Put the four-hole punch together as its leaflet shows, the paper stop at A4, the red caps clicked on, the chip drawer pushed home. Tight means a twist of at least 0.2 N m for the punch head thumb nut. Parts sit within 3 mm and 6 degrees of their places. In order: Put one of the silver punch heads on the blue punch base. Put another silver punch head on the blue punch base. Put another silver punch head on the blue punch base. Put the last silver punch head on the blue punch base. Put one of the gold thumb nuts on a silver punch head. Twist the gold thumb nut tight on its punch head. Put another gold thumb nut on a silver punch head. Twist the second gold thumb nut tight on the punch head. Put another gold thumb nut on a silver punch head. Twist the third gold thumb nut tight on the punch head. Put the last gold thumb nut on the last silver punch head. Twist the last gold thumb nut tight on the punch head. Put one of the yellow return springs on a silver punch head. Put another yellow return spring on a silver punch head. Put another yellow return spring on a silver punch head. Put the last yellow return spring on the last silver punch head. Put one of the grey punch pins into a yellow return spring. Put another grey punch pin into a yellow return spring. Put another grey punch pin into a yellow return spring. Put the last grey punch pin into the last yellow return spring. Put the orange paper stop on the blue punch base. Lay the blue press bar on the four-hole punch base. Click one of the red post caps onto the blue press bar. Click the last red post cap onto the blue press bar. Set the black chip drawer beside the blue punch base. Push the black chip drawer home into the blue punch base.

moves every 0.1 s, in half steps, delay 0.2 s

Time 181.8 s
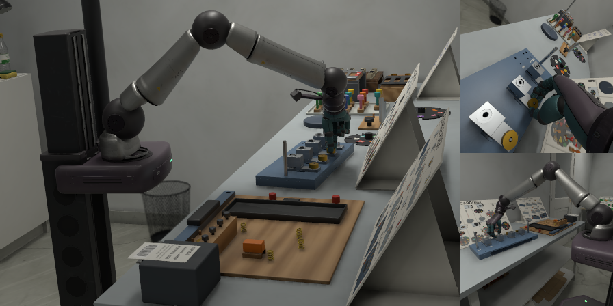C514 R565625742499600499527502596017t514530624i524563625m506562625r491540560l479540554e485534705

R498498498498618500500t504524491i498489496m500489495r500501498l500501498
R498498498498612500500t505526490i497488496m500488495l500501498
R498498498500598498500t506527489i497487495m500486494r499501499
R500496498500568498500r499501499
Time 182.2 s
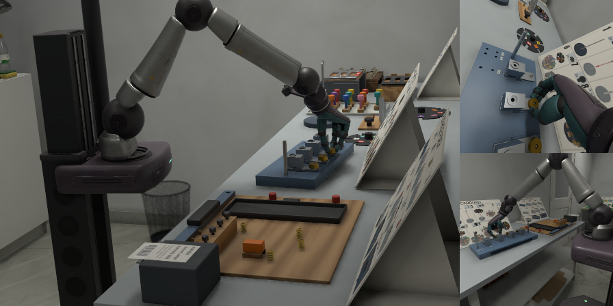C514 R565625742498600499582503557017t513531624i524562625m506562625r491540558l479541552e475522715

Ri498488496
Rt510527489r500502499
hold
hold
